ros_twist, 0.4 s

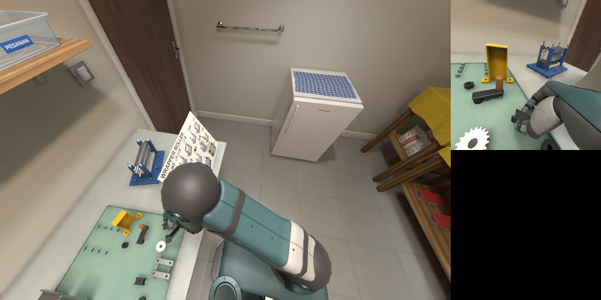R 94 489 29, -38 35 -85, 68 73 0, 7, tips 15 31 124, 16 63 125, 6 44 69. Base. Camera 12 189 803, 59 13 -80, 21 -98 0

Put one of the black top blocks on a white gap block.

twist: {linear: {x: 0.001, y: -0.001, z: 0.110}, angular: {x: 0.00, y: 0.00, z: 0.00}}
gripper: {position: 0.000}
thumb: {thumb_x: 0.003, thumb_y: 0.001, thumb_z: 0.000}
index: {index_x: 0.000, index_y: 0.000, index_z: 0.000}
middle: {middle_x: 0.000, middle_y: 0.000, middle_z: -0.008}
cmd_vel: {linear: {x: 0.000, y: 0.000}, angular: {z: 0.000}}
